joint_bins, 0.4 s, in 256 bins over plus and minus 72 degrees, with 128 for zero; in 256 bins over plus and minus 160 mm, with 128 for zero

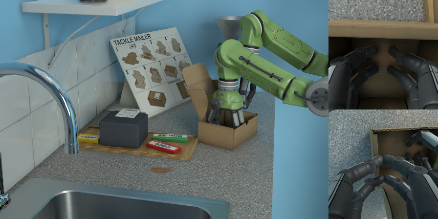R joints -19 -16 77 60 128 151 62, 470 -17 96, 7 20 -98, 18 96 21, 0, tips 18 -6 147, 18 6 147, -18 7 146, -18 -6 147. L joints -15 -14 72 51 126 140 -49, 486 88 18, 0 0 -100, 99 -17 0, 15, tips 19 15 147, 18 -16 147, -18 -15 147, -18 15 147. Torso joints 746. Base. Camera 121 1423 532, 37 -88 -30, -92 -40 1

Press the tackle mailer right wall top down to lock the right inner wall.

128 129 121 132 132 123 132 0 128 129 127 128 127 127 128 127 128 128 130 127 128 128 128 128 128 128 128 30 128 128 128 128 128 128 128 128 128 128 129 128 128 128 128 128
